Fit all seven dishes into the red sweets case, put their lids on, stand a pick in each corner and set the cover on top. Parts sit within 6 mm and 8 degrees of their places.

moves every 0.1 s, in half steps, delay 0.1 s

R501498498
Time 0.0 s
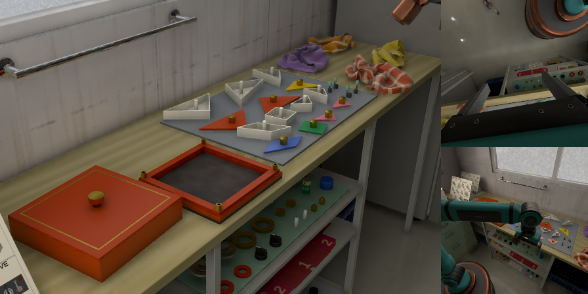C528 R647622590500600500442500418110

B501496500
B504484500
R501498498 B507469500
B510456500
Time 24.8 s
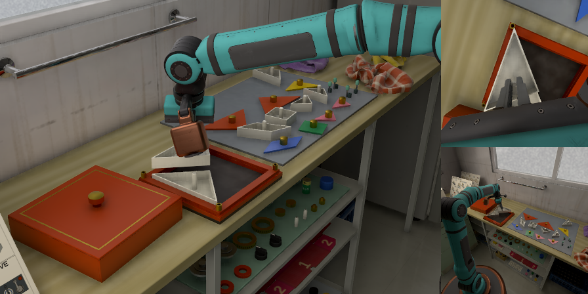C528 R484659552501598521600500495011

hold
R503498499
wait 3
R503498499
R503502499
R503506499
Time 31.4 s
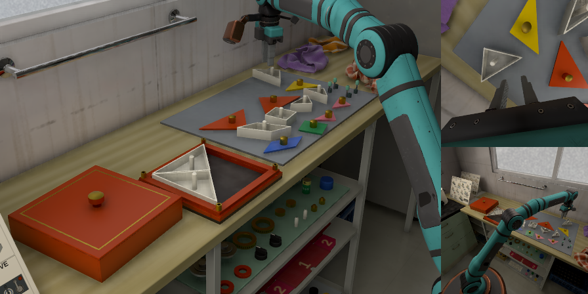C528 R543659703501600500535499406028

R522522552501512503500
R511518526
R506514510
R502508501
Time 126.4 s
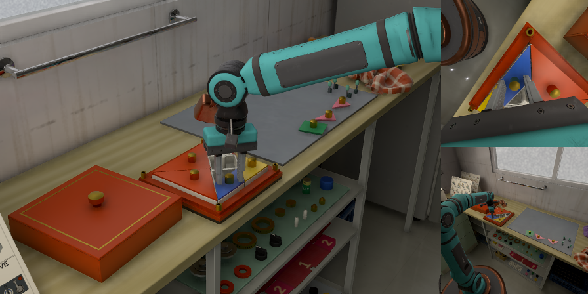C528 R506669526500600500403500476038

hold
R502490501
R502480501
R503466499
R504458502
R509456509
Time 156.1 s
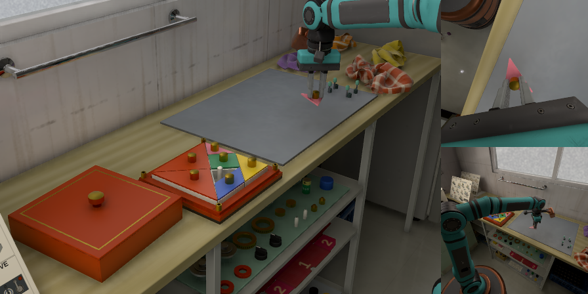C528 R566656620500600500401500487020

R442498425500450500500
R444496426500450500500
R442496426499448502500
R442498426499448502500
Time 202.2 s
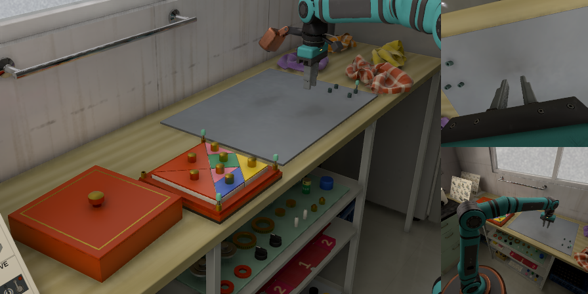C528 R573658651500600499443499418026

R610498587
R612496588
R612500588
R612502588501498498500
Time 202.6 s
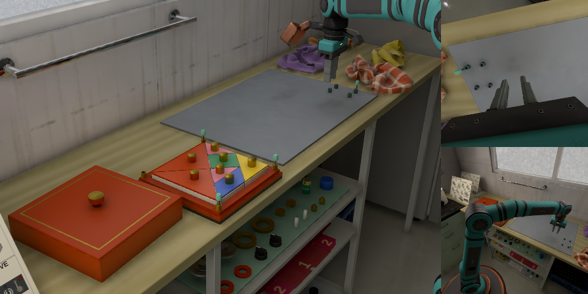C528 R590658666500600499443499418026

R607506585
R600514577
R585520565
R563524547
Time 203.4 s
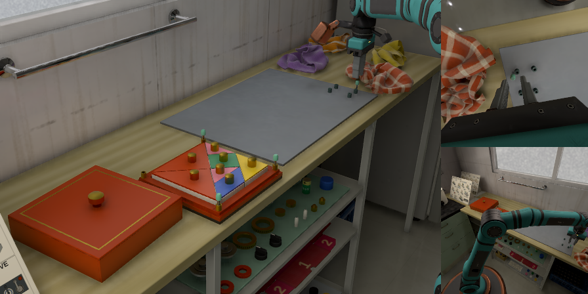C528 R613664685500600500444500417026

hold
hold
hold
hold
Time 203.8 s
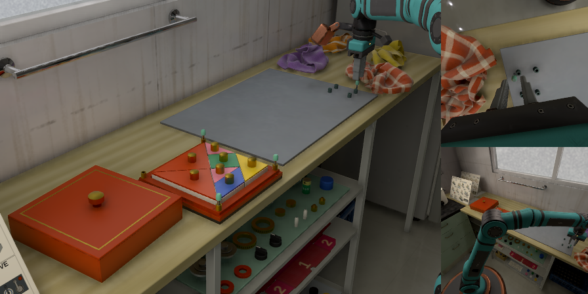C528 R613665685500600500444500417026

R501500498
R501508498
R501516498
R501522498
R501522498
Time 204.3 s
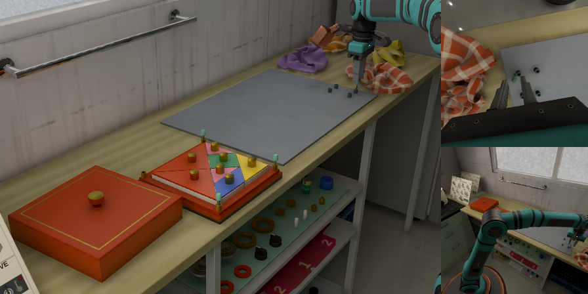C528 R613667685500600500444500417026

R501520498
R499514497
hold
R499502497500500500474
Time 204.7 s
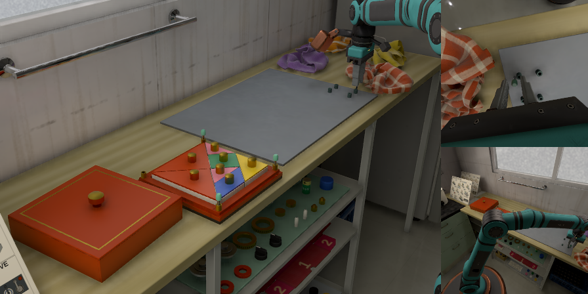C528 R613671685500600500444500417026

hold
hold
hold
hold
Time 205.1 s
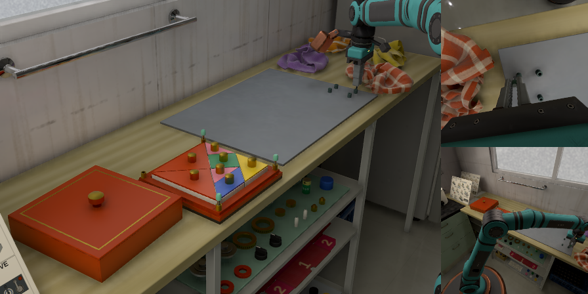C528 R613671685500600499444500417011

hold
R502494496
R502486496
R501474498
R499458497
R497444494
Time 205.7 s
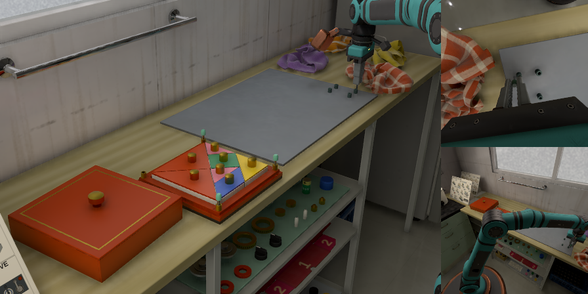C528 R613668685500600500444500417011

R489436487
R474434473
R451438452
R428450431
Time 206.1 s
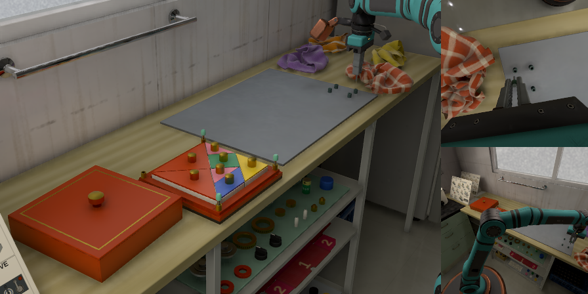C528 R610658682500600500444500417011

R409466411
R396480402
R391490398
R390494395
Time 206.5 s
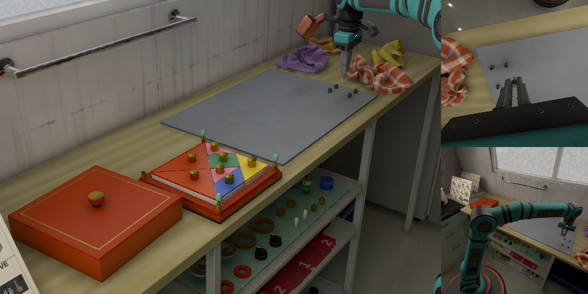C528 R594654667501600500444500417011

R389496394
R389496394
R389496394
R389496394
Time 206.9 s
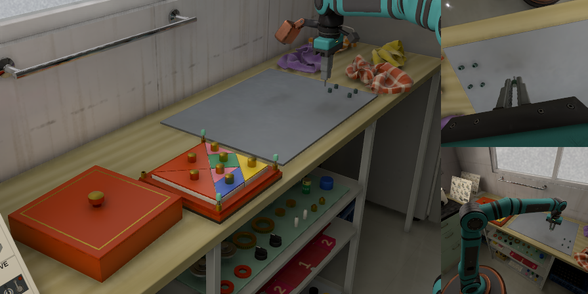C528 R577654651501600500444500417011

R389496394
R387498393
R389498394
R389496394
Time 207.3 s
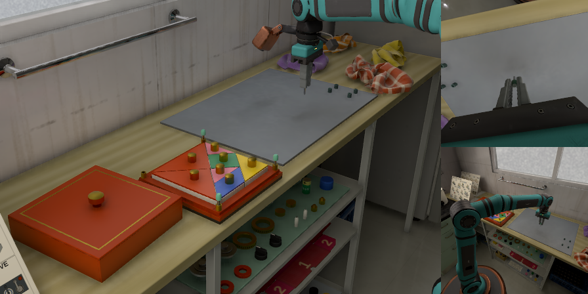C528 R559654634501600500444500417011

R388496396
R389496394
R387496393
R387498393
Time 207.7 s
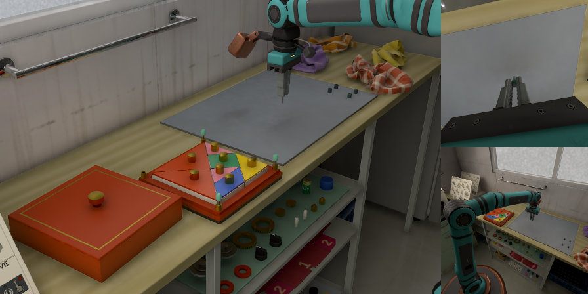C528 R541654617501600500444500417011

R386498395
R388498396
R389498394
R389498394
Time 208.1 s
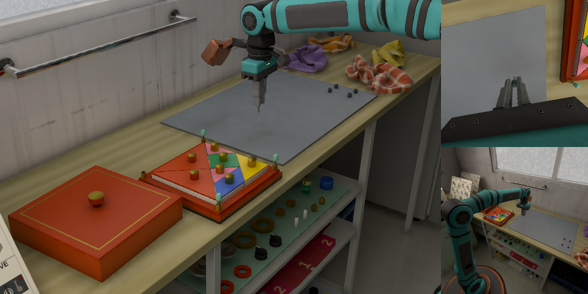C528 R523654600501600500444501417011

R389498394
R388498396
R388498396
R388498396
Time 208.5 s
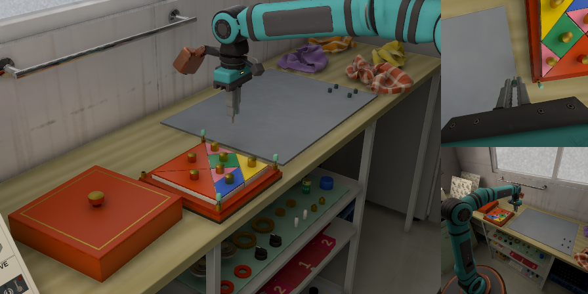C528 R505654583501600500444501417011

R389496394
R389498394499500502500
R388498396
R388498396
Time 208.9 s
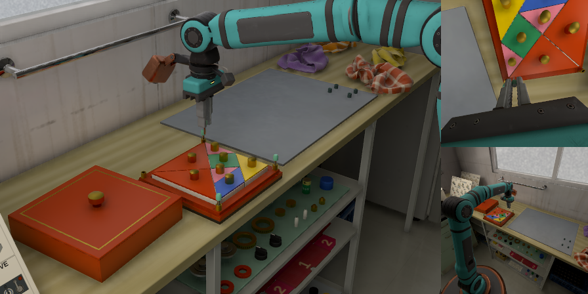C528 R487654566501600500444501417011

R388496396
R389498397
R393498399
R402504408
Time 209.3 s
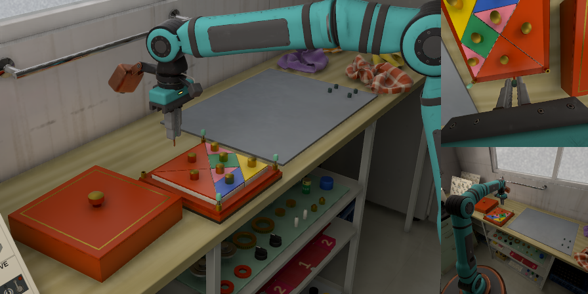C528 R469654550501600500444500417011

R418510421
R439516441
R463520463
R482520482
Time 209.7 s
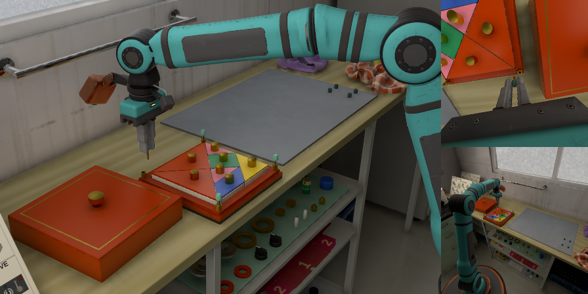C528 R458657539501600500444500417011

R495518493
R499514497
R500510500
R502506501
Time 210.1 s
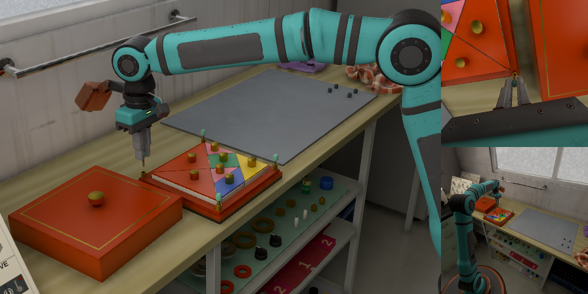C528 R457660538500600500444500417011

R502504501
hold
hold
hold
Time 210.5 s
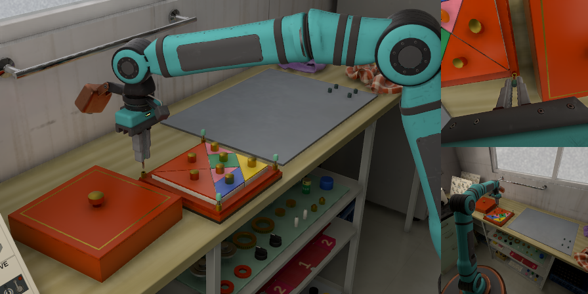C528 R456661538500600500444500417011

R504498500
R503502499
R503504499
R503508499
R502510501
R502510501
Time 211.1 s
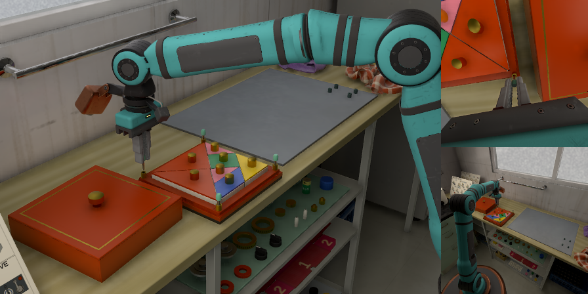C528 R457662538500600500444500417011

R502512501
R503512499
R503512499
R503510499
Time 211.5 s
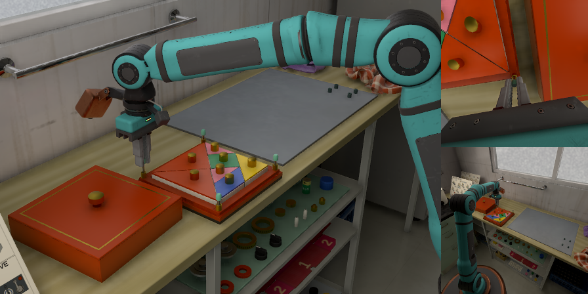C528 R457664538500600500444500417011

R502510501
hold
R504504502500500500515
hold
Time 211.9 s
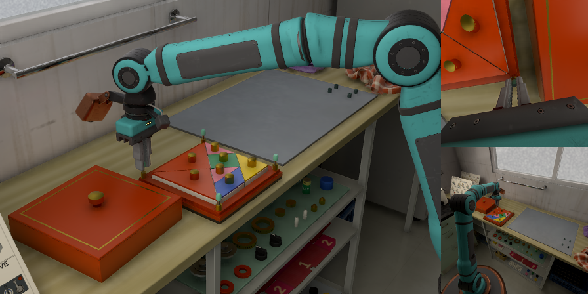C528 R456666538500600500444500417011

hold
R503498499
hold
hold
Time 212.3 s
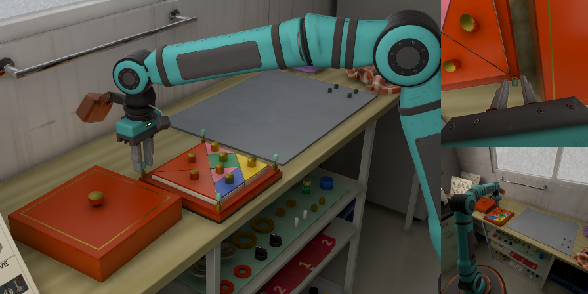C528 R457666538500600500444500417026

R502494501
R502486501
R502474501
R503460499
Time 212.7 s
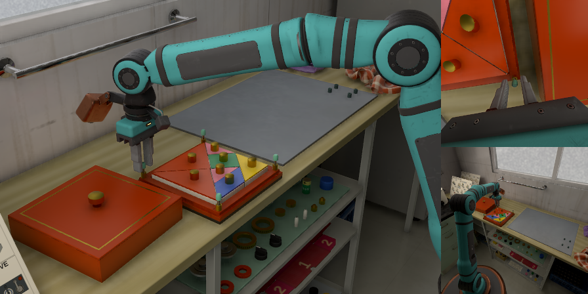C528 R457666538500600500444500417026

R499446493
R492438480
R483440459500500500524
R472448433500498500500
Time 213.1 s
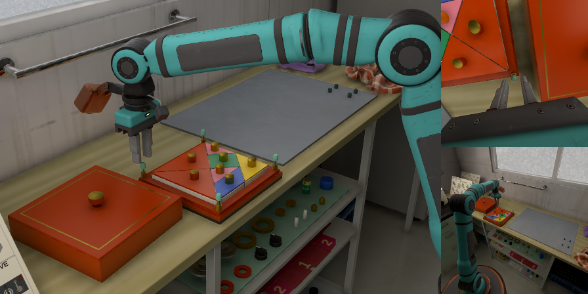C528 R456658536500600500444500417028

R462460410
R452474393
R450486385499498502500
R447494382
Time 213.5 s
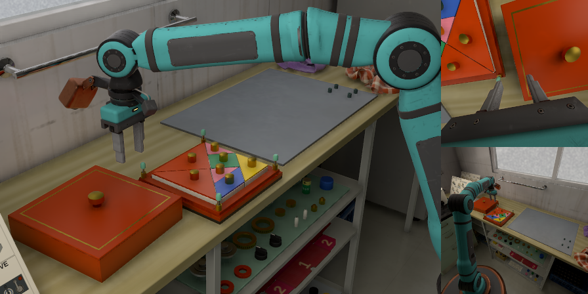C528 R449652522500600500445500417050

R449496383499498502500
R452502389500498500500
R461508407
R472512433
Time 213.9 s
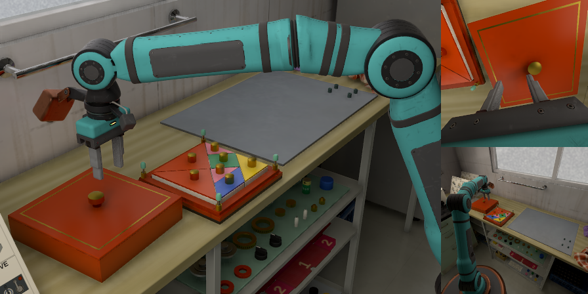C528 R441652503500600500446501416050

R484516458497498501500
R492514480
R498510490
R502506496
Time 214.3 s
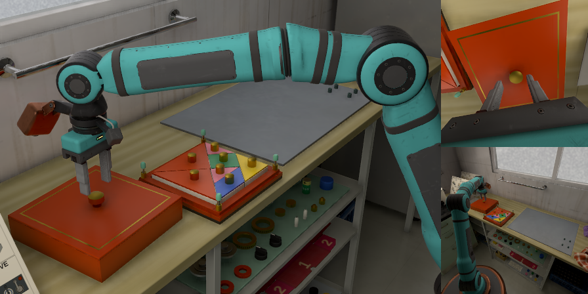C528 R438655496500600500446500416050

R503502499500500500500
hold
hold
hold
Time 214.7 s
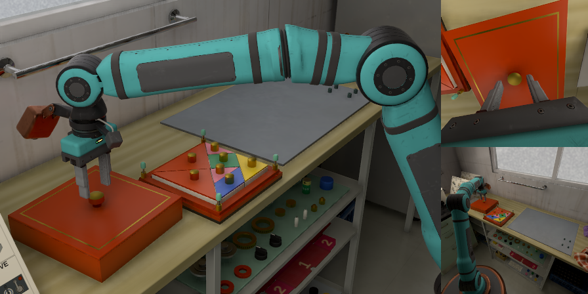C528 R438656496500600500446500416050

R502502501
R502512501
R502522501
R502532501
R503534499
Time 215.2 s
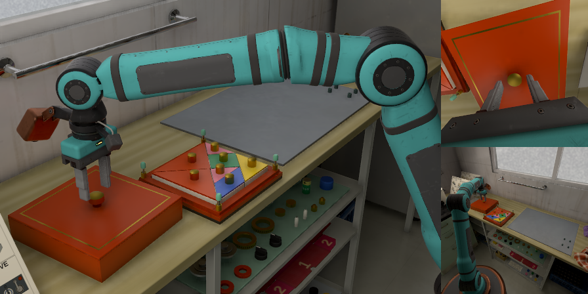C528 R438658496500600500446500416050

R503528499
R503518499
R502510501
R502504501500500500460
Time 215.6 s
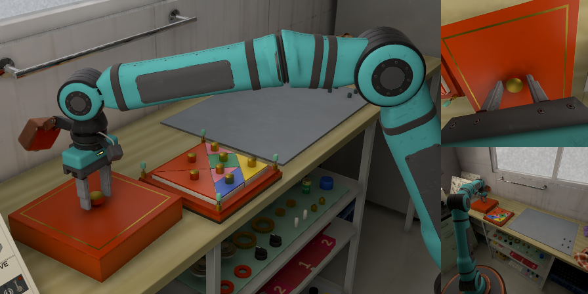C528 R438663496500600500446500416050

R502500501500500500460
R502498501500500500463
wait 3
R503494499
R503488499
R503474499
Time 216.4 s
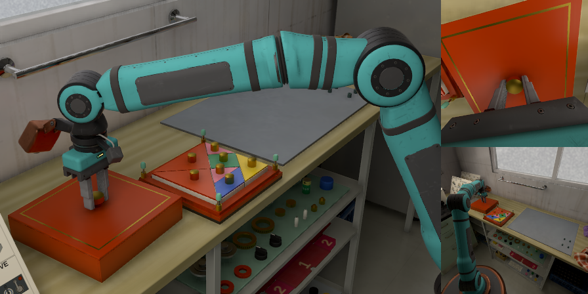C528 R438664496501600500446500416031

R504454502
R511436506
R521420516
R539412529499502502500
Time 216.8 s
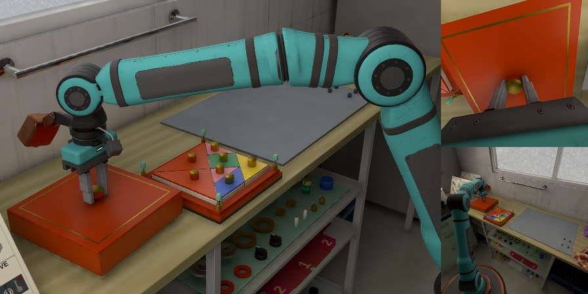C528 R438658496501600500446500416031

R562410546
R582418563500504500500
R598428576502504501500
R605446580502504501500
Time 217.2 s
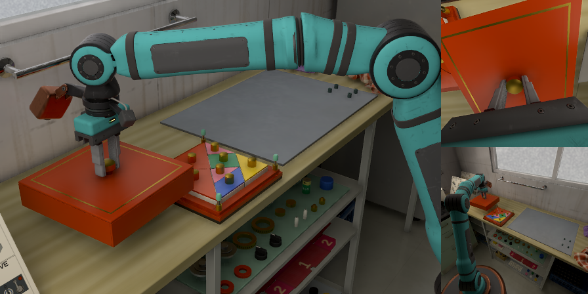C528 R448644504500600499445500416031

R608464582500504500500
R610478583500504500500
R611488585
R611492585500504500500
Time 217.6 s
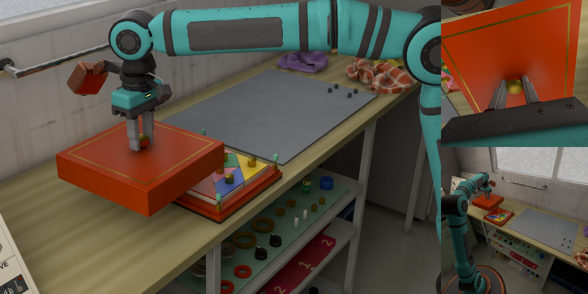C528 R464639517500600499443499418031

R611494585500504500500
R609496584501506498500
R608496582
R599500574503504499500
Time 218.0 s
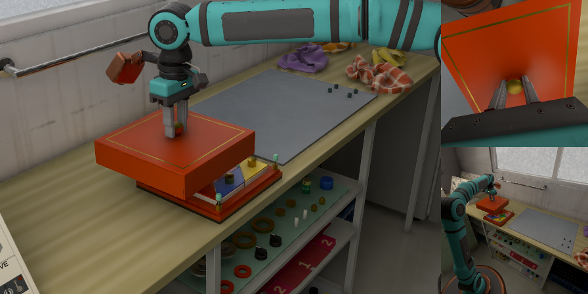C528 R481639531500600499441499419031

R585508563
R563514547500502500500
R539520529500502500500
R521520516
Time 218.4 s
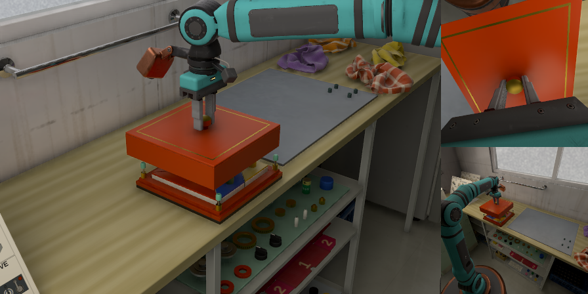C528 R494641541500600500440500420031

R510518507
R505512503
R503508499
R503504499
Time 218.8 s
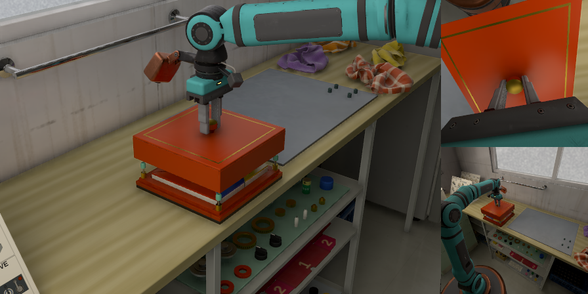C528 R495644543500600500440500420031

R501502498
hold
hold
hold
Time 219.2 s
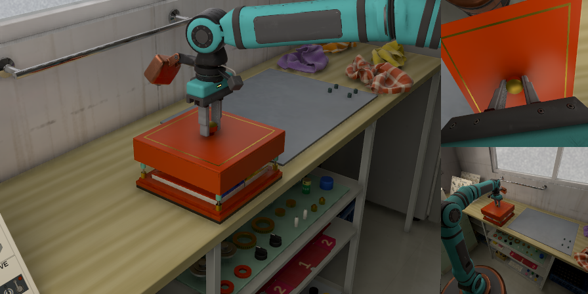C528 R495646543500600500440500420031

R503496499
R502502501
R504510502
R504522502
R502534501
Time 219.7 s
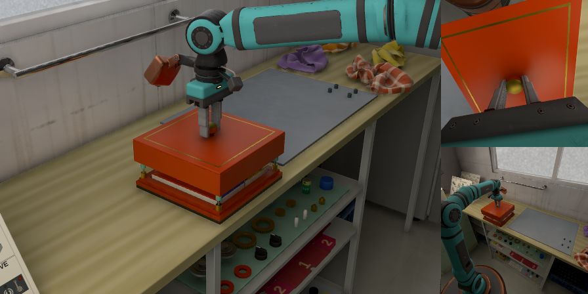C528 R495647543500600500440500420031

R503542499
R503546499
R503542499
R502536501
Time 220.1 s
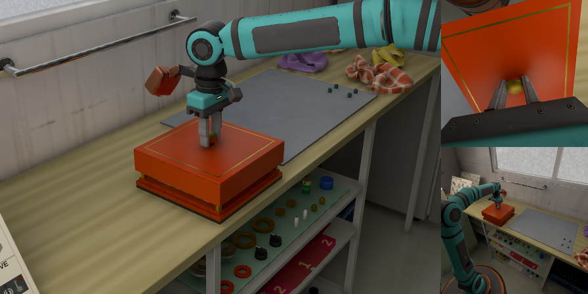C528 R495653543500600500440500420031

R503528499
R503518499
R503508499
hold
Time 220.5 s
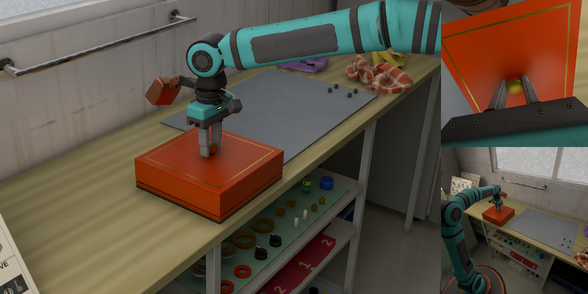C528 R495659543500600500440500420031

hold
R502502501500500500519
hold
hold
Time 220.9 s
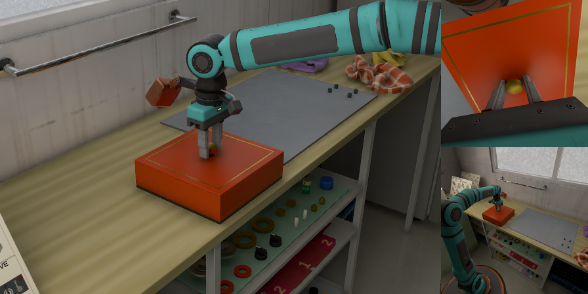C528 R495660543500600500440500420050

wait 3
R503494499
R503486499
R503470499
R503452499
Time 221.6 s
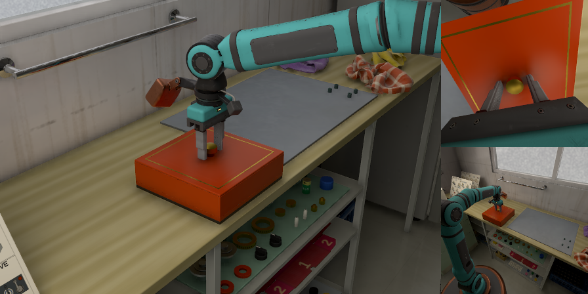C528 R495659543500600500440500420050

R505432498500500500540
R512416495
R525406491
R542400484
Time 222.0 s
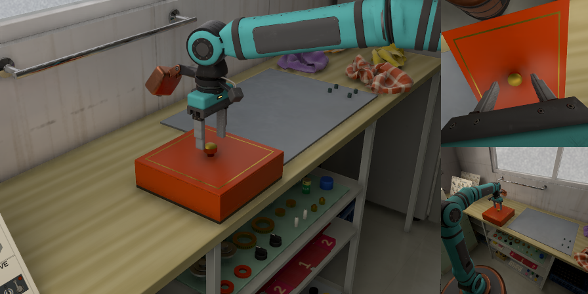C528 R496648542500600500440500420088

R557402478
R569408471
R575424469
R574442471
